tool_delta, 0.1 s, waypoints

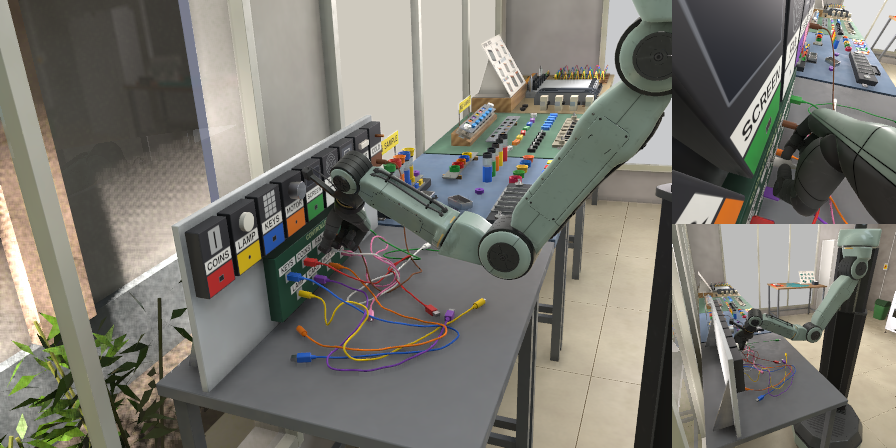R -65 593 1337, -49 87 1, 48 26 84, 0, tips 21 42 128, 25 67 131, 8 55 76, -14 52 67. Base. Camera 1550, -3 36 93, 100 8 0

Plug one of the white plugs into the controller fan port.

R512496507500503502500t505523486i504478485m500500499r500500500 B500500500
